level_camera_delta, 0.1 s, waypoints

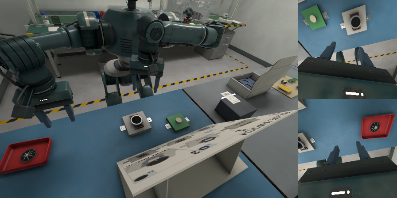R -237 348 250, 1 100 0, -91 1 -42, 53. L 15 323 403, 0 100 1, -100 0 6, 70. Base. Camera 470, 6 69 73, 100 -9 0

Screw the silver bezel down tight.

done
